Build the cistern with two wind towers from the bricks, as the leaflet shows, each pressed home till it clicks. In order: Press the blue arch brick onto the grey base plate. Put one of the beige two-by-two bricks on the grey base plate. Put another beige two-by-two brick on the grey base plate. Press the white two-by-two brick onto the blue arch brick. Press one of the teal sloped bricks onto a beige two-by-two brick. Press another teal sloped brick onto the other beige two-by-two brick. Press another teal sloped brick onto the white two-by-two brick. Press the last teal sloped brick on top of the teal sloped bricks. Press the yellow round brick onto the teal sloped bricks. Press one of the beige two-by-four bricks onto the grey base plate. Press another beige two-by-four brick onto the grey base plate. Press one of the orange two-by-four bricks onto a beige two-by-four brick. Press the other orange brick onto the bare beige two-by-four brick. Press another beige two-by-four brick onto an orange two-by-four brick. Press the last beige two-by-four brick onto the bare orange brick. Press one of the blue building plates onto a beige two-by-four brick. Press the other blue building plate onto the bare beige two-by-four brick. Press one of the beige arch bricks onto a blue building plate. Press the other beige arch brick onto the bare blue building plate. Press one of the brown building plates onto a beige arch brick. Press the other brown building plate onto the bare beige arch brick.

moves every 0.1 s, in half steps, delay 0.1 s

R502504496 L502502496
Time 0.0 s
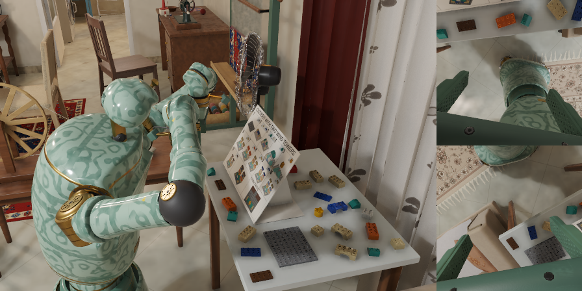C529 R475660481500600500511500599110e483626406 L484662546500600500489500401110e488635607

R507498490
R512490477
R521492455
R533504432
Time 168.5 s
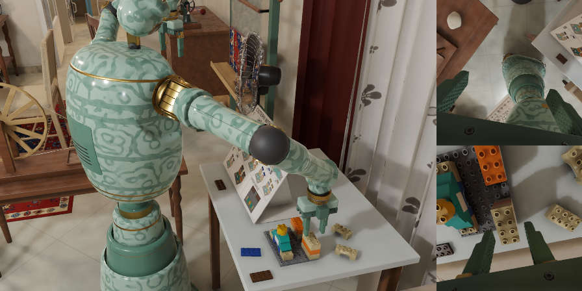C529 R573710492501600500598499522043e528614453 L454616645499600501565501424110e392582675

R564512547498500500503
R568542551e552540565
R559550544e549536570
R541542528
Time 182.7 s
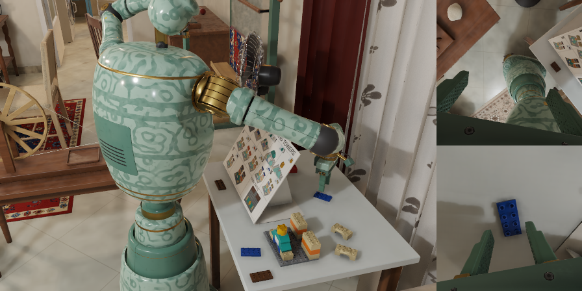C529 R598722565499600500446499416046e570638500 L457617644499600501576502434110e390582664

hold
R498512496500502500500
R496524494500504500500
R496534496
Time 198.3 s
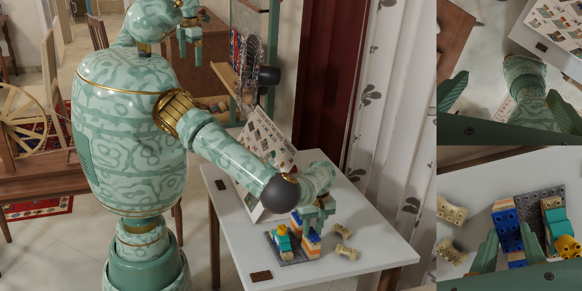C529 R571714491500600500403500477031e529634432 L474617618499600502552502415110e415582657

R497510499
R497510499
R499508496
hold
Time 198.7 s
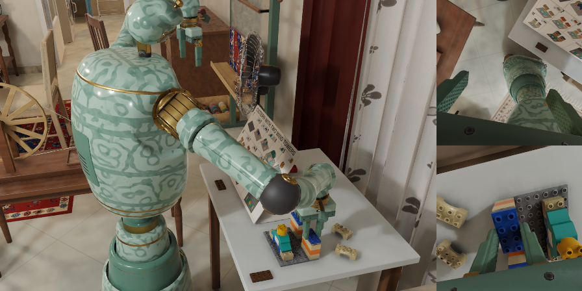C529 R571716491500600500403500477031e529635432 L474617618499600502552502415110e415582657

R497502499
hold
R496502499
R493502498
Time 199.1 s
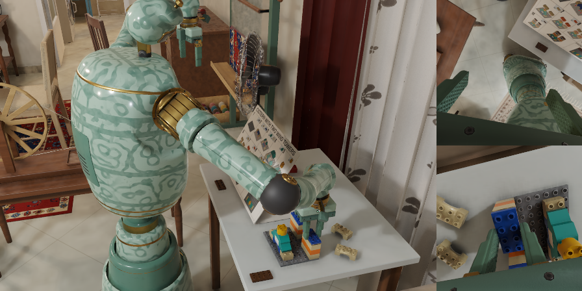C529 R571716491500600500403500477031e529635432 L474617618499600502552502415110e415582657

R494504495
hold
hold
R499506496
R499510496
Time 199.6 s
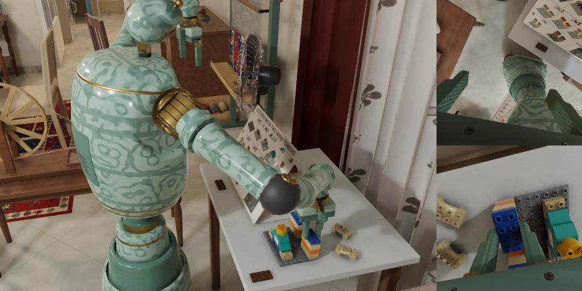C529 R571716491500600500403500477031e529635432 L474617618499600502552502415110e415582657

R499516496
R499522496
R497526497
R497524497
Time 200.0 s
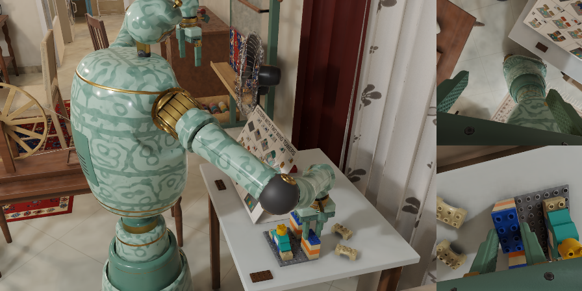C529 R571716491500600500403500477031e529636432 L473617618499600502552502415110e415582657

hold
hold
R497510497
R497502497500500500511
R497500497
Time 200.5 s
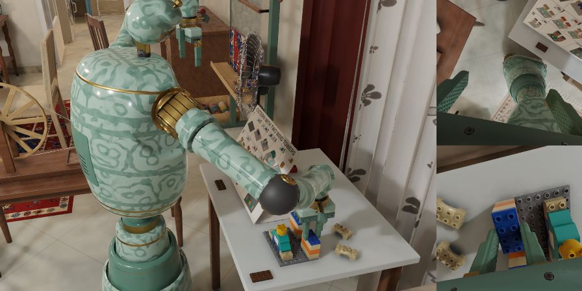C529 R571717491500600500403501477031e529636432 L473617618499600502552502415110e415583657

R497498497
L494500495
hold
R499490498
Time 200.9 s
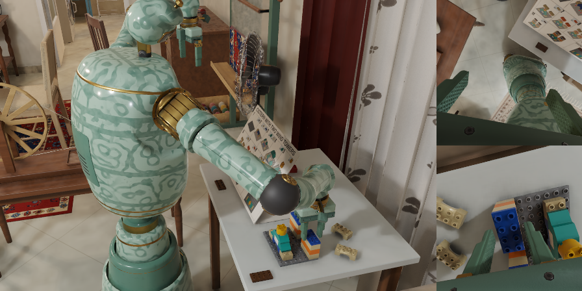C529 R571716491500600500403500477042e529636432 L473617618499600502552502415110e415582657

R504476499500496500500
R518468496500482500500
R536470495500466500503
R557488495500450500500
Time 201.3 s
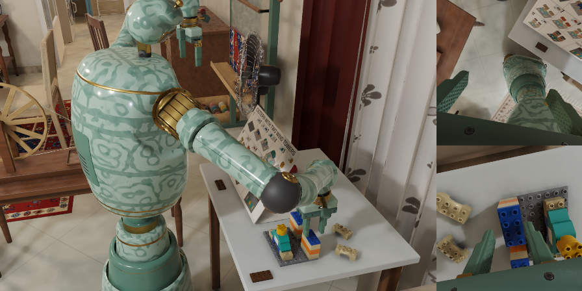C529 R573712491500600500404500471042e529634432 L473617618499600502552502415110e415582657

R570508495501440502500
R573522494500436500500
R572528494500438500500
R559536494500446500500
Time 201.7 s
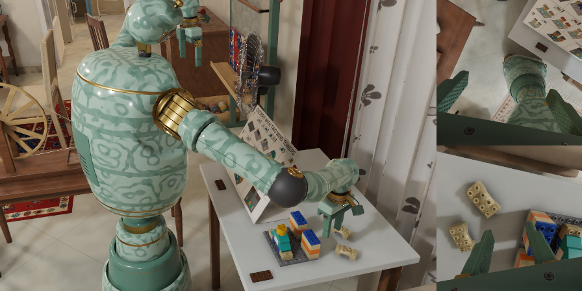C529 R588712490499600501425500434045e534635439 L474617618499600502552502415110e415582657

R542540495499458498503
R523538495499474498500
R507530496
R497518497499498498500
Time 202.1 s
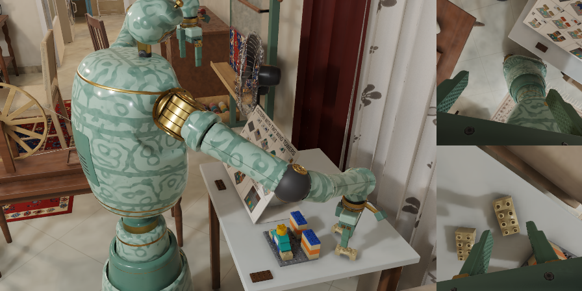C529 R599720489498600500449499414048e539639449 L474617618499600502552502415110e415582657

hold
hold
hold
hold
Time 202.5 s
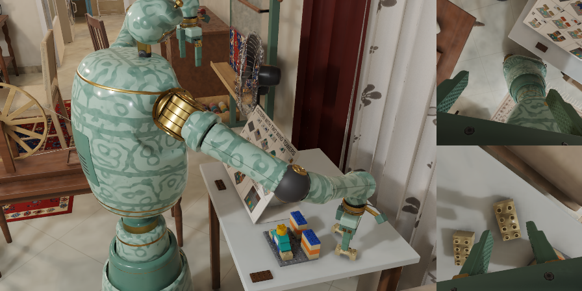C529 R599722489499600500450499413048e539640450 L474617618499600502552502415110e415582657

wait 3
R496502499
hold
R496500499
hold
hold
R495510497502498499500
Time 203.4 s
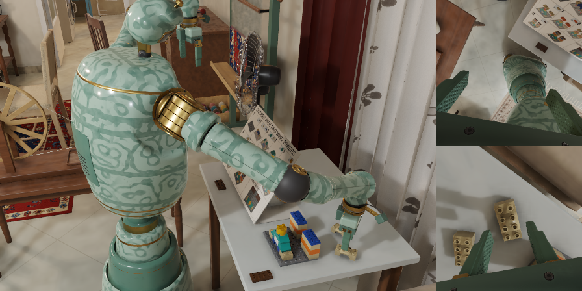C529 R599722489499600500450500413048e539640450 L474617618499600502552502415110e415582657

R495522497
R495530497499498498500
R496534499
R494532500
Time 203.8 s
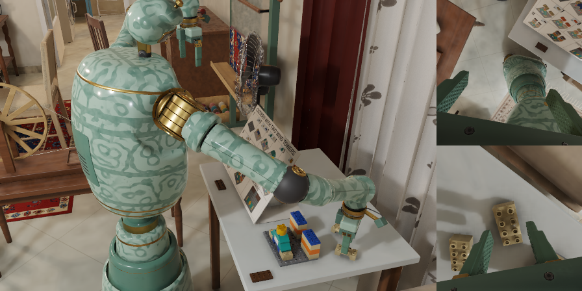C529 R599726489499600500451500413048e538643452 L474617618499600502552502415110e415582657

R493524498500500500500
R493512498
R493502498500500500460
R493500498500500500460
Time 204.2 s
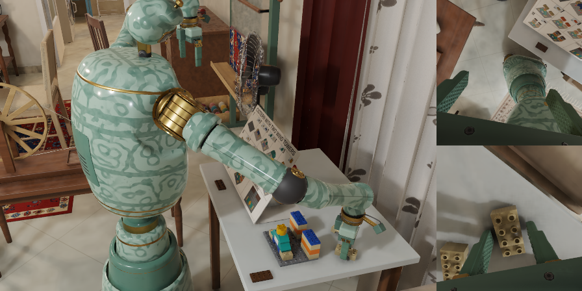C529 R599731489499600500452500412048e538645455 L474617618499600502552502415110e415582657

R493498498500500500469
hold
R496496499
R493484498
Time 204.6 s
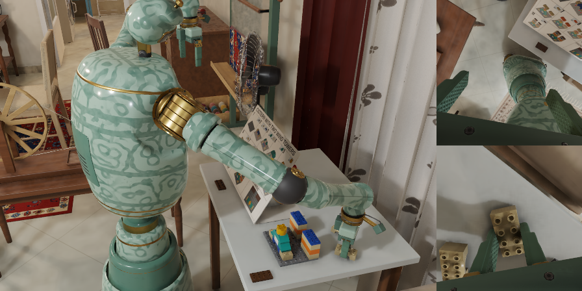C529 R599731489499600500452499412031e538645455 L474617618499600502552502415110e415582657

R489468499501502497500
R483446499501510497500
R470432499500522500500
R452430501500540500500
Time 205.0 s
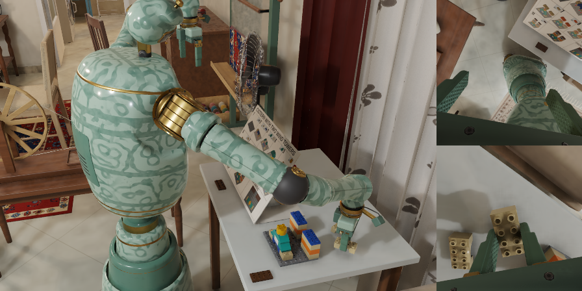C529 R597722489501600500447500415031e538641450 L474617618499600502552502415110e415582657

R434438504500554500500
R422450504501564502500
R415460504503568501500
R419474503503566501500
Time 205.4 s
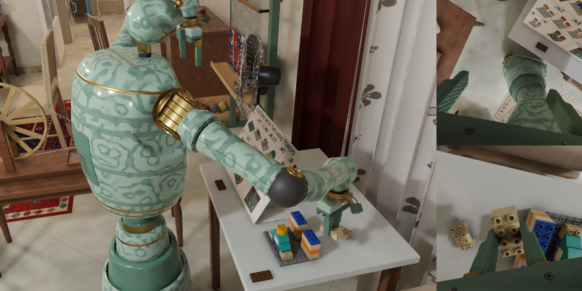C529 R583709491501600500418501443031e533634437 L474617618499600502552502415110e415582657

R431492501501556502500
R454512500501536502500
R477524499500518500500
R491518499
